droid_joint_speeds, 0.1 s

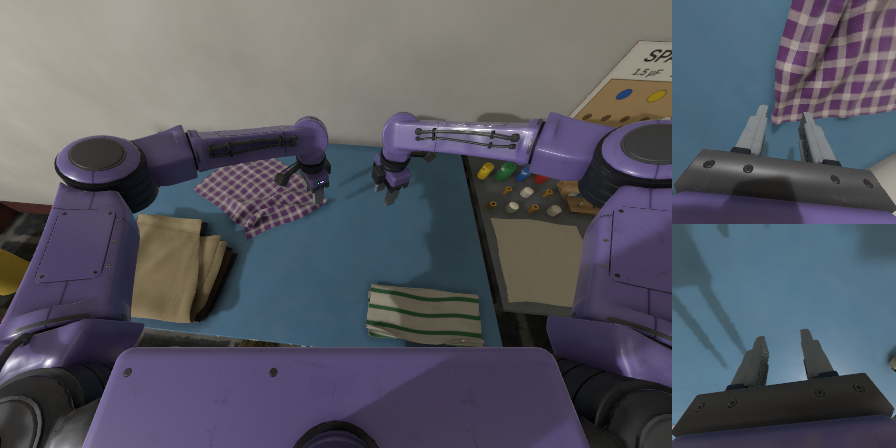R joints 106 31 60 91 -53 -81 -36, 533 -137 882, 0 0 -100, -92 -39 0, 43. L joints 95 20 71 82 -61 -88 25, 549 63 867, 5 3 -100, 88 48 6, 42. Torso joints 737. Base. Head 0 60. Camera 117 -1 1436, 50 0 -87, 0 -100 0

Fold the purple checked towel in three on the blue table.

[-0.15, -0.37, 0.15, -0.26, -0.01, -0.04, 0.06, 0.54, 0.04, 0.55, 0.00, 0.57, -0.16, -0.03, 0.11, 0.56, -0.001, 0.000, 0.000, 0.00, 0.00, 0.00]
